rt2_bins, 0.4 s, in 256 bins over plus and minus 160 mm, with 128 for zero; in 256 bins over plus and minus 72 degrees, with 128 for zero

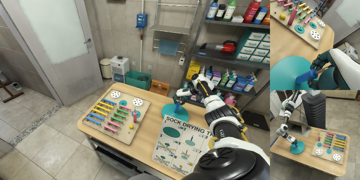R 406 -611 140, 0 1 -100, 83 55 1, 20, tips 15 28 124, 24 64 125, 6 63 125, -10 40 66, -21 39 59. Base. Head -30 42. Camera 64 -49 790, 64 -37 -67, -50 -87 0

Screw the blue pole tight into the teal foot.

0 127 128 128 127 129 90 248 129 143 123 127 119 125 127 120 125 128 128 124 128 129 125 128 128 128 128 128
